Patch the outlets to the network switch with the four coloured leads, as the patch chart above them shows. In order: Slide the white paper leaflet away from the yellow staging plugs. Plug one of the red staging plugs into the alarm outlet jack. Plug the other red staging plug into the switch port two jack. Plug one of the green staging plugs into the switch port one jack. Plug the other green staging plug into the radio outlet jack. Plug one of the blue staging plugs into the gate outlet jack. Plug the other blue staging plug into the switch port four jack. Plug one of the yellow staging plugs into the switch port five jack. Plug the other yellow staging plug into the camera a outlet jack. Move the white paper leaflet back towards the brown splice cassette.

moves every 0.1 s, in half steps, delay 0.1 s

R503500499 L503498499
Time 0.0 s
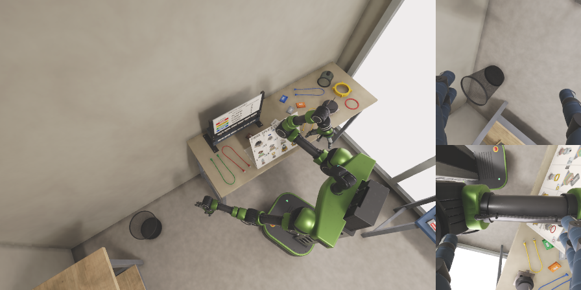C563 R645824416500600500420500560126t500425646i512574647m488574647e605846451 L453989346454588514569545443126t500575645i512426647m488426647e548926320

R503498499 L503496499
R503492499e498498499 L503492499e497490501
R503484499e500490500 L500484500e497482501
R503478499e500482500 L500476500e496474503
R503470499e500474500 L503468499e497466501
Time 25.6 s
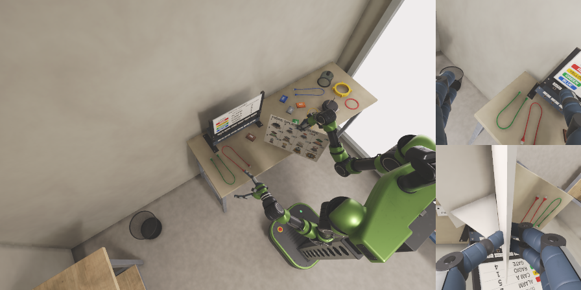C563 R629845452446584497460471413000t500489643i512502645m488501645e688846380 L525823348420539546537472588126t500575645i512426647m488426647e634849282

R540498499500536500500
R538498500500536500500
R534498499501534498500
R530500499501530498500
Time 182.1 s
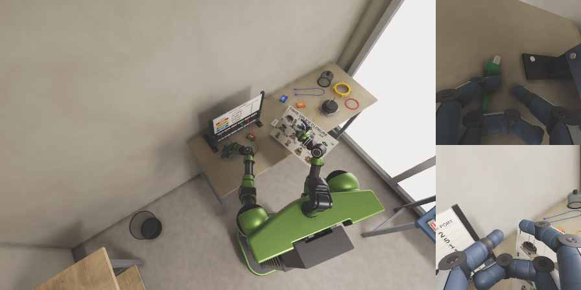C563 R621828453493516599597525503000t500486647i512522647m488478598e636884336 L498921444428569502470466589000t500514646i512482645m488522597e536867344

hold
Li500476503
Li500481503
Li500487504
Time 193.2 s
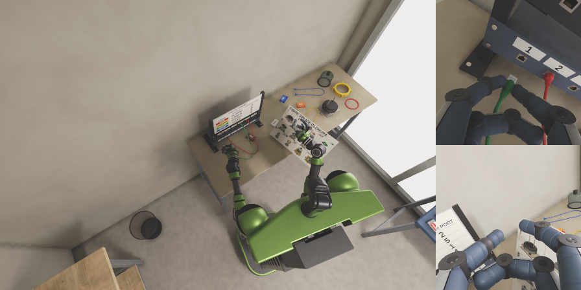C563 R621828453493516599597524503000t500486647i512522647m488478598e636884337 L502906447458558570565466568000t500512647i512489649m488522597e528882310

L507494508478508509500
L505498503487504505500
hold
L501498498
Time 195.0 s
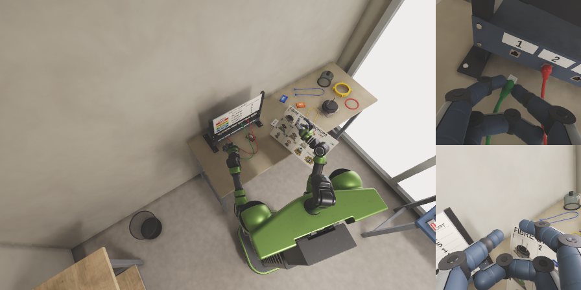C563 R628828456495516599597524501000t500486647i512522647m488478598e640884339 L504906449458566562571481568000t500512647i512489649m488522597e530881318

L469498476500498500500 B503490495
L465498476 B503489495
L463498475500498500500 B503489495
L460500472500496500500 B503488495
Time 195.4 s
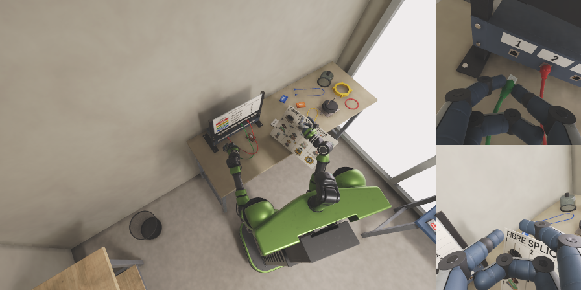C563 R634828458496516599597524500000t500486647i512522647m488478598e645884341 L505905449459566563572481567000t500512647i512489649m488522597e534881318

L460500472 B503487495
L457498470 B504486494
L457496470500496500500 B504486494
L453498468 B504486494
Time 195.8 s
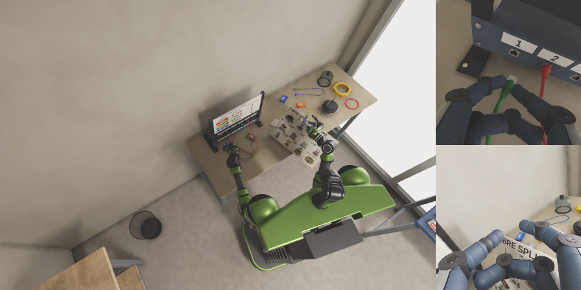C563 R642828460498515599597524498000t500486647i512522647m488478598e650884343 L505905449459566563572481567000t500512647i512489649m488522597e538882320

L453500468500496500500 B504485494
L450498465 B504485493
L450498465500496500500 B504484493
L450498465 B504484493
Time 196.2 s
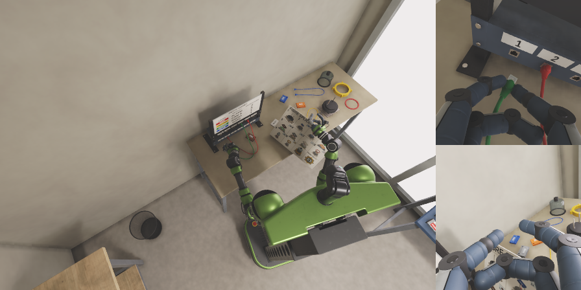C563 R650828463500516599597524497000t500486647i512522647m488478598e657884346 L505906449459566562571481567000t500512647i512489649m488522597e544882321

L450498465499496502500 B504484493
L449500464499496502500 B504484493
L445500462500496500500 B505483493
L447500463500496500500 B505483493
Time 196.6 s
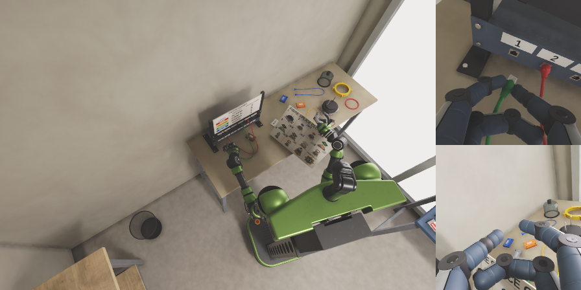C563 R660828466502516599597524495000t500486647i512522647m488478598e664884348 L505906449458566562571482568000t500512647i512489649m488522597e550883324

L446498465500496500500 B504483493
L448498466500496500500 B504483493
L447496463500496500500 B505483493
L448498461502496501500 B505484493
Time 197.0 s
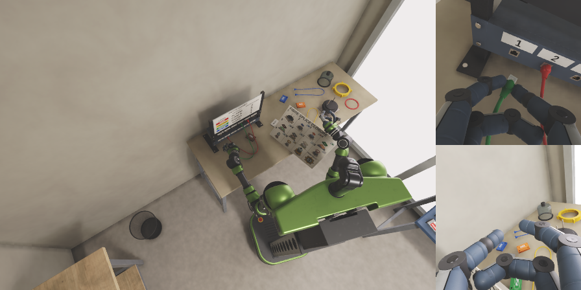C563 R670828469504515599597524493000t500486647i512522647m488478598e671884351 L505906449458566562571481568000t500512647i512489649m488522597e556883327

L447500463500496500500 B504484493
L449500464500496500500 B504484493
L449498464500496500500 B504484493
L450498465 B504484493
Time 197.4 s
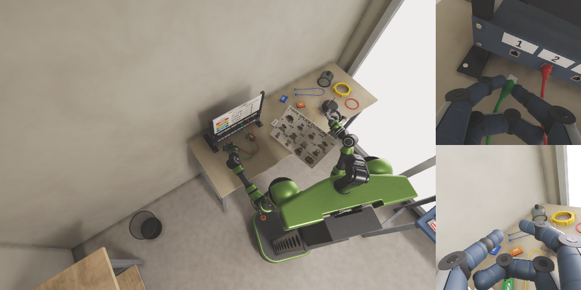C563 R680828471506516599597524490000t500486647i512522647m488478598e679884353 L504906449458566562571481568000t500512647i512489649m488522597e562883331

L452500466499496502500 B504484493
L453498468 B504485493
L453498468500496500500 B504486494
L455498469500496500500 B504486494
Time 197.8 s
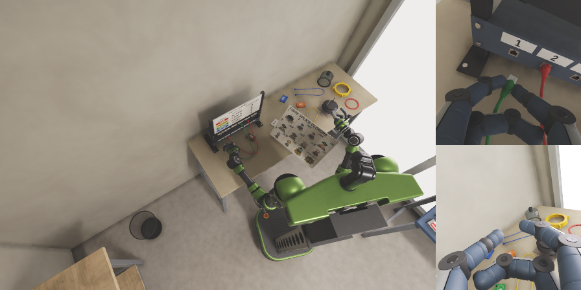C563 R690828473508516598596524488000t500486647i512522647m488478598e686884355 L505906449458566562572482567000t500512647i512489649m488522597e568883334

L457500470 B504487494
L458498471 B503487494
L460498472500496500500 B503488495
L464498474 B503488496
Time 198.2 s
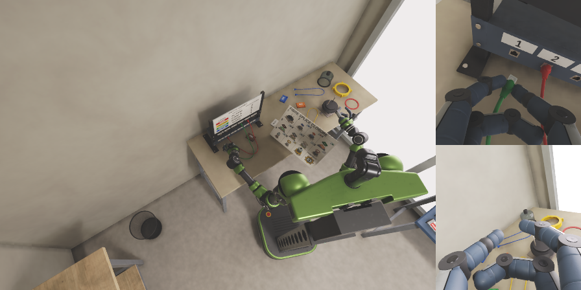C563 R697828475510516598596524487000t500486647i512522647m488478598e692884357 L505906449458566562572481567000t500512647i512489649m488522597e572883338

L466498475 B503489496
L467498477500498500500 B503490495
L468498478 B503491495
L471498482500498500500 B502492496
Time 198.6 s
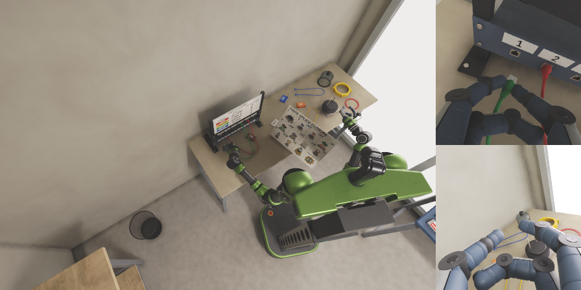C563 R704828476511516598596524485000t500486647i512522647m488478598e697884359 L505905449458566562571481568000t500512647i512489649m488522597e576883341

L476500482500498500500 B502492497
L479500483 B502493497
L481498484500498500500 B502494498
L484498488 B501495498
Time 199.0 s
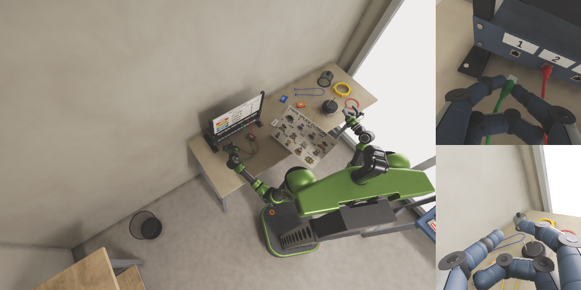C563 R709828477512515598596524484000t500486647i512522647m488478598e701884360 L504906449458566562571481568000t500512647i512489649m488522597e578883344

L486498489 B501496498
L489500490 B501497498
L492498494 B501497499
L494498495
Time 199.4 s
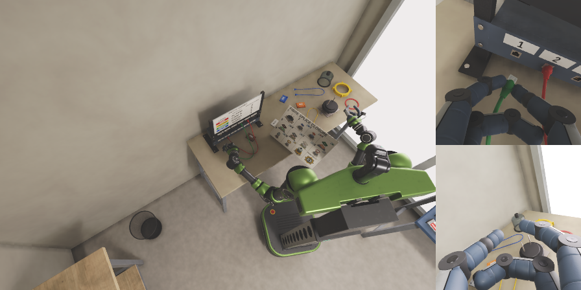C563 R711828477513516598596524484000t500486647i512522647m488478598e703884360 L504906449458566562571481568000t500512647i512489649m488522597e579883345

L497498496
hold
hold
hold
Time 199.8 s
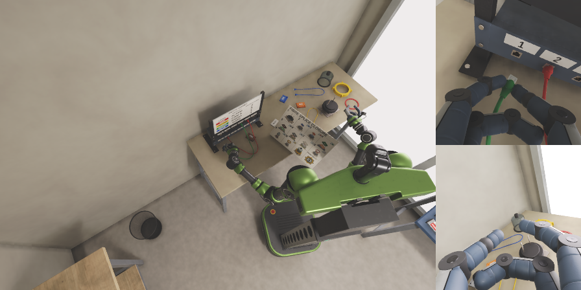C563 R711828478513516598596524484000t500486647i512522647m488478598e703884360 L504906449458566562571481568000t500512647i512489649m488522597e579883345

hold
hold
L495500506
L489502514498500499500
L481504526
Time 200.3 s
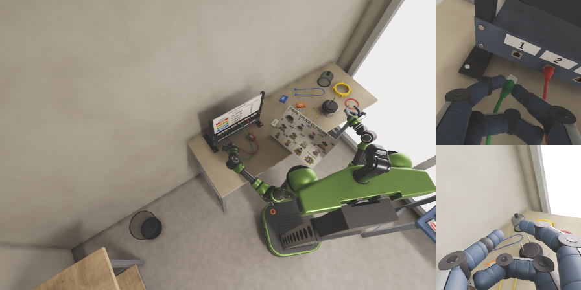C563 R711828478513516598596524484000t500486647i512522647m488478598e703884360 L503906449458566562571481568000t500512647i512489649m488522597e579883346

L478506532496500500500
L482504529
L485500522
hold
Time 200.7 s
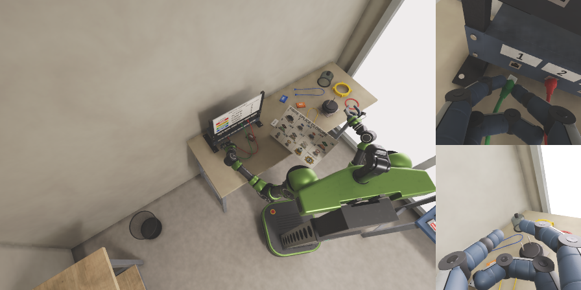C563 R711828478513516598596524484000t500486647i512522647m488478598e703884360 L499907455459568561571483568000t500512647i512489649m488522597e574881350

hold
L501498498
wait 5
L504498497
hold
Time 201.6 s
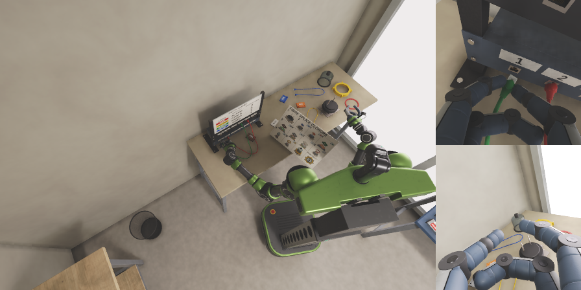C563 R711828478513516598596524484000t500486647i512522647m488478598e703884360 L499907456458568561571483568000t500512647i512489649m488522597e573881351

hold
hold
L496498505
L493500510501500498500
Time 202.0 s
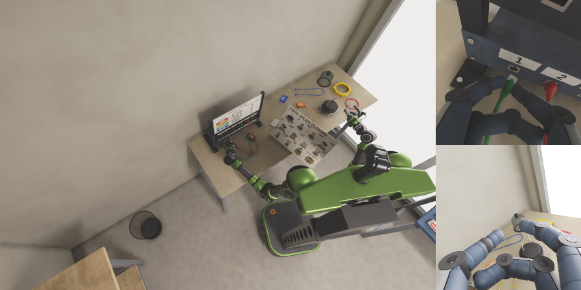C563 R711828478513516598596524484000t500486647i512522647m488478598e703884360 L499907456458568561571483568000t500512647i512489649m488522597e573881351

L491498514
L492498512
L495498506
L498498504
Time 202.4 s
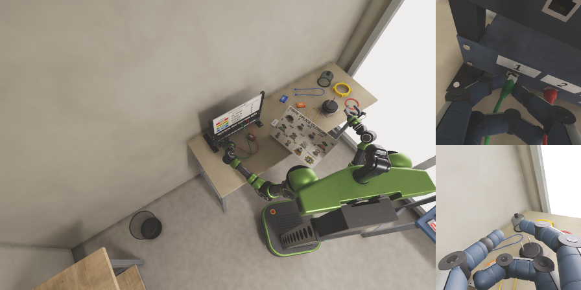C563 R711828478513516598596524484000t500486647i512522647m488478598e703884360 L497907458459568561571482568000t500512647i512489649m488522597e571880353

L500498500
hold
L499498497
L497498496
L497498496
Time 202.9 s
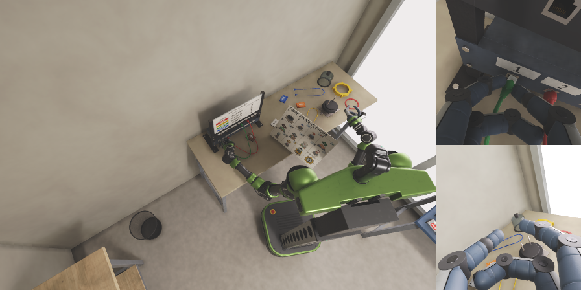C563 R711828478513515598596524484000t500486647i512522647m488478598e703884360 L497907458459568561571482568000t500512647i512489649m488522597e571880354

L496498498500498500500
L500498500500488500500
L505498504500476500500
L507498508500470500500
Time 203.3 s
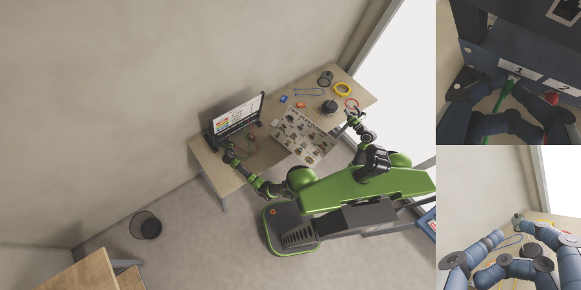C563 R711828478513515598596524484000t500486647i512522647m488478598e703884360 L497907458458568560570482569000t500512647i512489648m488522597e571880354

L506498510500468500500
L505500509500478500500
L501500507
hold
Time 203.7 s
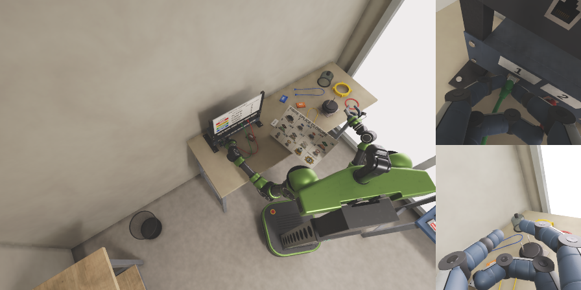C563 R711828477513515598596524484000t500486647i512522647m488478598e703884360 L498907459448568552556482581000t500511646i512488649m488522597e574881353

hold
hold
L497502505499500502500
L497502507498500504500
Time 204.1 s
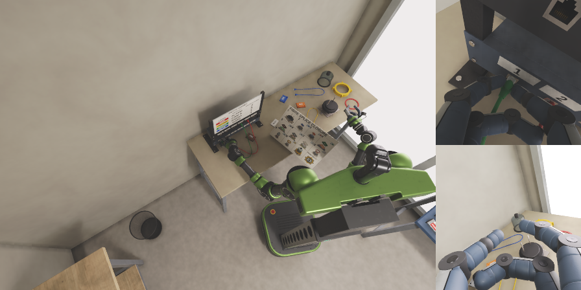C563 R711828477513515598596524484000t500486647i512522647m488478598e703884360 L498907460447568551555482581000t500511646i512488649m488522597e575881353

L494502508
L493504510
L492504512
hold
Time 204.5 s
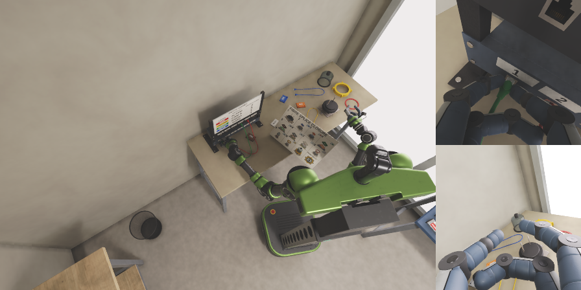C563 R712828477513515598596525484000t500486647i512522647m488478598e703884360 L497907460446568550555483582000t500509645i512487649m488522597e574881354

hold
L492504507
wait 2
L493504510501498503500
L492504512503496504500
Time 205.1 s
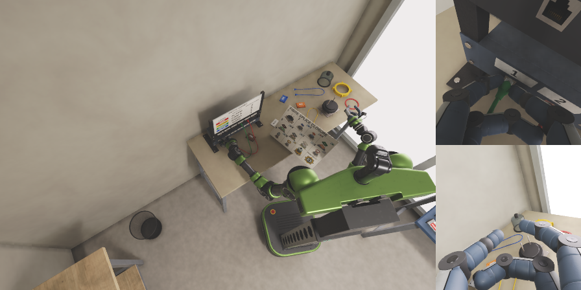C563 R712828477513515598596525484000t500486647i512522647m488478598e703884360 L497907461446568550555483582000t500508645i512486649m488522597e574880354

hold
hold
hold
L491506509500500500500
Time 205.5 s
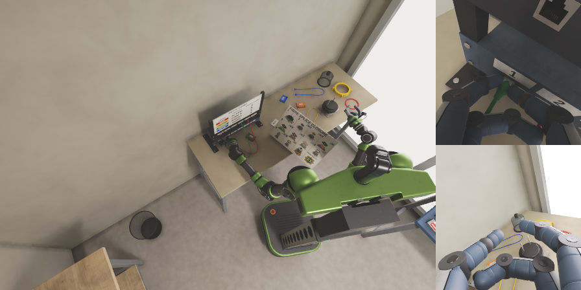C563 R712828477513515598596525484000t500486647i512522647m488478598e703884360 L497907461444566550554483583000t500506644i512485649m488522597e575881354

L492506512
L491506514
L489508513
hold
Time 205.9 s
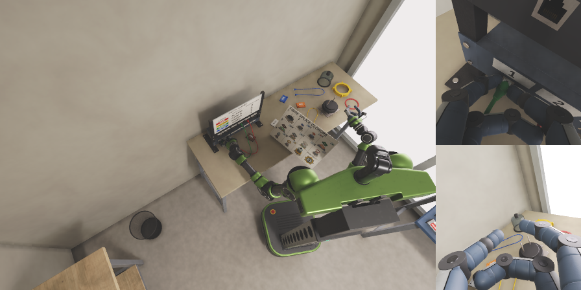C563 R712828477512515598596525484000t500486647i512522647m488478598e703884360 L497907462444566549553484583000t500506644i512484650m488522597e575880354

hold
hold
L489508513500498500500
L489508514500494500500
L489508519500494500500
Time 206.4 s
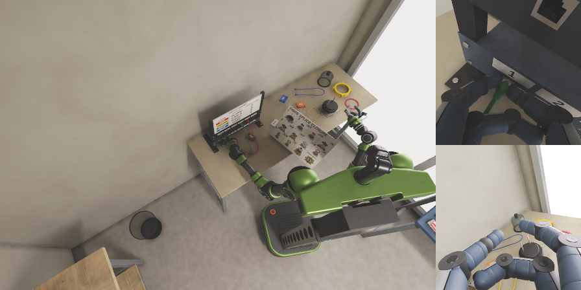C563 R712828477512515598596525484000t500486647i512522647m488478598e703884360 L497907462443566549553484583000t500505643i512484650m488522597e575880354

L487508518500494500500
hold
L486508515
hold
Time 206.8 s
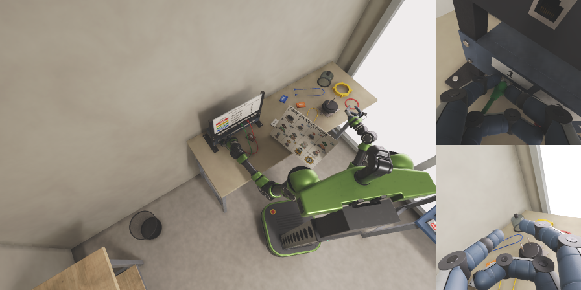C563 R712828477512515598596525484000t500486647i512522647m488478598e703884360 L498907462441566546549484586000t500503642i512482650m488522597e575880355

hold
L489504508
L494502504
L497500501
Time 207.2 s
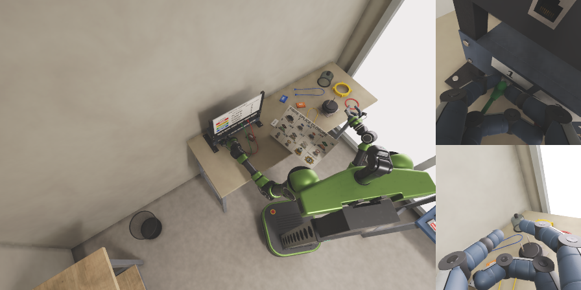C563 R712828477512515598596525484000t500486647i512522647m488478598e703884360 L498907462441566546549484586000t500503642i512482650m488522597e575880355

L500498500
hold
hold
L499500502
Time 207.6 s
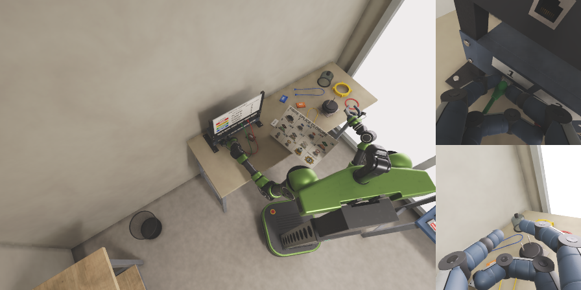C563 R711828478513516598596524484000t500486647i512522647m488478598e703884360 L498907462441566546549484586000t500504643i512482650m488522597e576881354

hold
hold
L500498500
L502498496
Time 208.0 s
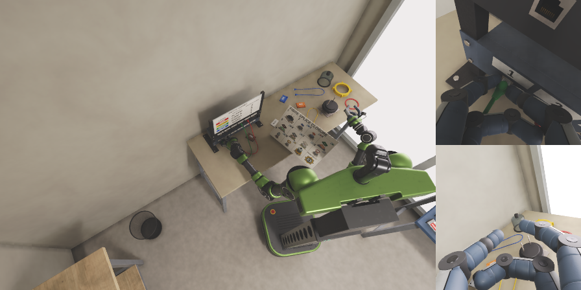C563 R711828477513515598596524484000t500486647i512522647m488478598e703884360 L498907462441566546549484586000t500504643i512483650m488522597e576881354

hold
hold
hold
Lt500510502i500489500
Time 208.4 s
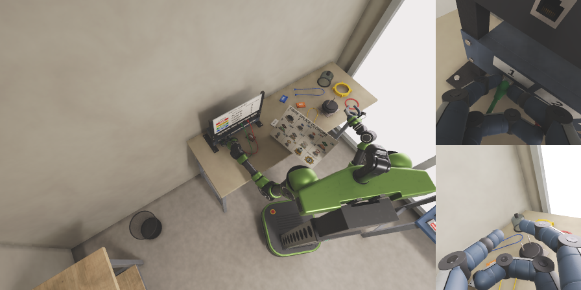C563 R711828478513516598596524484000t500486647i512522647m488478598e703884360 L498907462441566546549484586000t500506644i512484650m488522597e576881353

Lt500516502i500483500
Lt500520502i500482499
Lt500523503i500489500
Lt500522505i500502500
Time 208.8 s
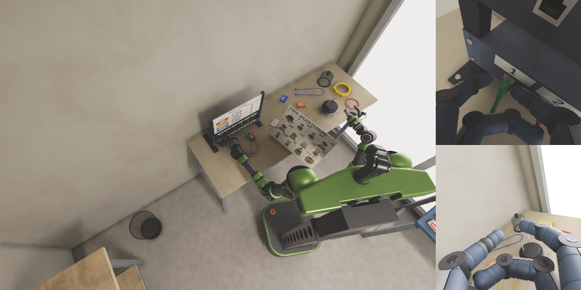C563 R711828477513515598596524484000t500486647i512522647m488478598e703884360 L498907461441566546549484586001t500513643i512469650m488522597e576881353

Lt500519507i500508501
Lt500512507
Lt500506507i500506500
Lt500504506i500503500
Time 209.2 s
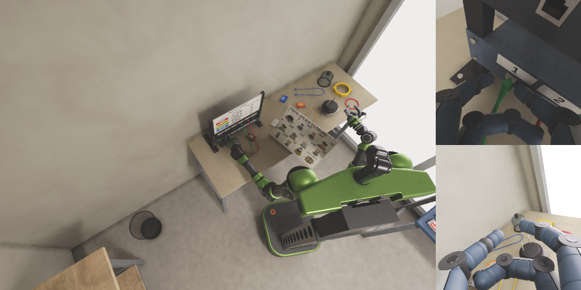C563 R711828477512515598596524484000t500486647i512522647m488478598e703883360 L498907460441566546549484586001t500516646i512474650m488522597e576881353

Lt500503505
Lt500504502
Lt500507499
Lt500509496
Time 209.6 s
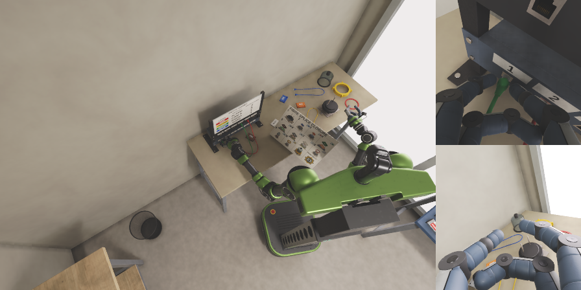C563 R712828477513515598596525484000t500486647i512522647m488478598e703884360 L499906461441566547550484585000t500509648i512477650m488521598e577881353

Lt500513495
L496500498t500512494
L502498492t500512498
L507496486501502498500t500509503
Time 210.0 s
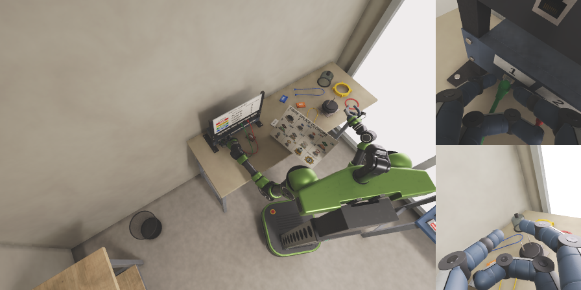C563 R711828478513516598596524484000t500486647i512522647m488478598e703884360 L498907461441566546549484586000t500514641i512477650m488522597e576881353

L509500482503504495500t500504507
L503502479504508491500t500501505
L498504481508512488500t500500503i500499498
L494504484508512488500i500498497
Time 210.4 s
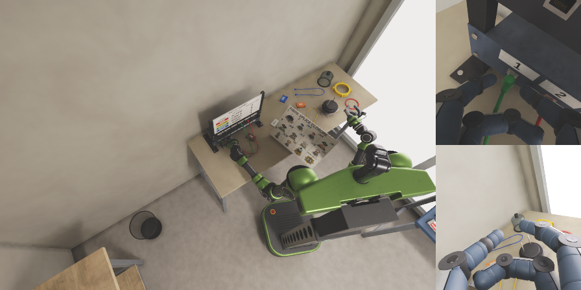C563 R711828478513516598596524484000t500486647i512522647m488478598e703884360 L499907459445567549551481584007t500523646i512477650m488522597e577881351

L495504487507510490500
L497500492505506494500
Li500498499
hold
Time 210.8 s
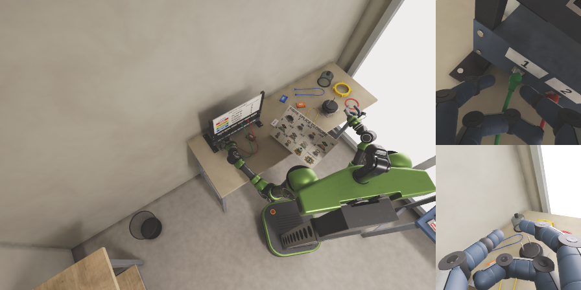C563 R711828478513515598596524484000t500486647i512522647m488478598e703884360 L499908457452568555555475580008t500523647i512475647m488522597e576881350

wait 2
Lt500489500i500513500
Lt500487499
Lt500488499
Lt500489498
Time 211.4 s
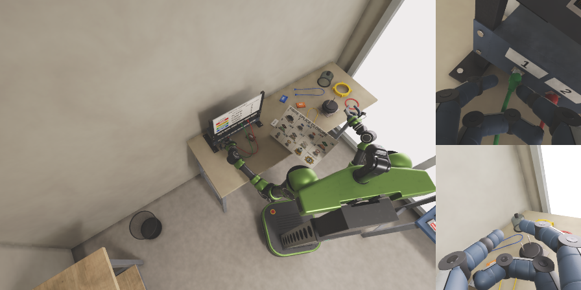C563 R711828478513516598596524484000t500486647i512522647m488478598e703884360 L499908457452568555555474580000t500516647i512482647m488522597e576881350

Lt500488497
Lt500488497
Lt500491497i500504498
Lt500497498i500507497
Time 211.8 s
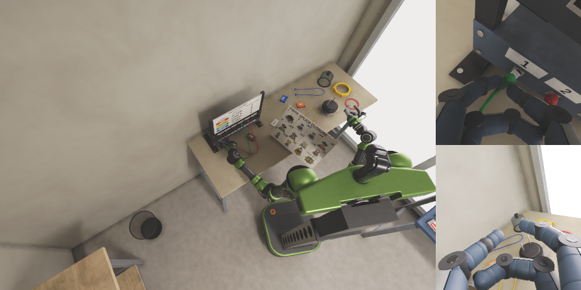C563 R711828478513516598596524484000t500486647i512522647m488478598e703884360 L499908457452568555555474580000t500505645i512484648m488521597e576881350

Lt500503500i500511496
Lt500508500i500513494
Lt500512501i500514494
hold
